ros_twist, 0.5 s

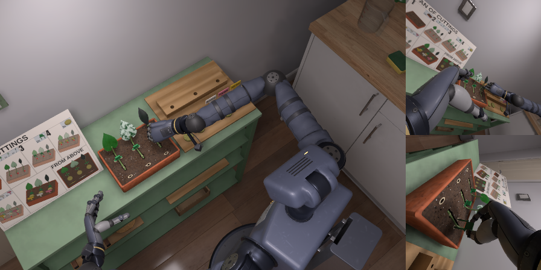R 664 -31 105, 71 -16 -69, 26 96 5, 8, tips 16 31 124, 16 62 126, 7 45 63, -10 43 56, -22 42 51. L 516 302 254, 1 -98 -19, -100 -2 6, 96, tips 15 12 123, 21 -106 124, 4 -106 125, -13 -107 122, -28 -104 102. Base. Camera 56 451 1480, 29 -38 -88, -78 -63 2

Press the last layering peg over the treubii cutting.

right_twist: {linear: {x: -0.001, y: 0.000, z: -0.003}, angular: {x: 0.00, y: 0.00, z: 0.00}}
right_gripper: {position: 0.000}
right_thumb: {thumb_x: 0.000, thumb_y: 0.000, thumb_z: 0.000}
right_index: {index_x: 0.000, index_y: 0.000, index_z: 0.000}
right_middle: {middle_x: 0.000, middle_y: 0.000, middle_z: 0.000}
right_ring: {ring_x: 0.000, ring_y: 0.000, ring_z: 0.000}
right_little: {little_x: 0.000, little_y: 0.000, little_z: 0.000}
left_twist: {linear: {x: 0.000, y: 0.000, z: 0.000}, angular: {x: 0.00, y: 0.00, z: 0.00}}
left_gripper: {position: 0.096}
left_thumb: {thumb_x: 0.000, thumb_y: 0.000, thumb_z: 0.000}
left_index: {index_x: 0.000, index_y: 0.000, index_z: 0.000}
left_middle: {middle_x: 0.000, middle_y: 0.000, middle_z: 0.000}
left_ring: {ring_x: 0.000, ring_y: 0.000, ring_z: 0.000}
left_little: {little_x: 0.000, little_y: 0.000, little_z: 0.000}
cmd_vel: {linear: {x: 0.000, y: 0.000}, angular: {z: 0.000}}
